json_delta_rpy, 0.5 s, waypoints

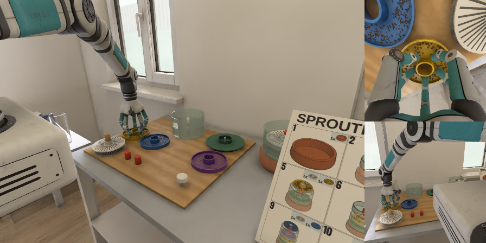R 611 426 36, 0 0 -100, 0 100 0, 52, tips 0 -34 146, 32 -11 146, 20 28 146, -20 27 146, -32 -11 146. Base. Camera 81 -386 434, 67 64 -36, 67 -74 -6

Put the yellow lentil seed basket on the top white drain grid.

{"arm": {"position": {"x": -0.1, "y": -0.2, "z": -5.8}, "rotation": {"roll": 0.2, "pitch": -0.1, "yaw": 0.0}, "grip": 0.14, "thumb": {"thumb_x": 0.0, "thumb_y": 12.8, "thumb_z": -0.3}, "index": {"index_x": -12.3, "index_y": 4.0, "index_z": -1.1}, "middle": {"middle_x": -6.9, "middle_y": -9.6, "middle_z": -0.9}, "ring": {"ring_x": 7.4, "ring_y": -10.6, "ring_z": -0.8}, "little": {"little_x": 11.2, "little_y": 3.9, "little_z": -0.9}}, "base": {"forward": 0.0, "left": -0.5, "turn_left": 0.0}}
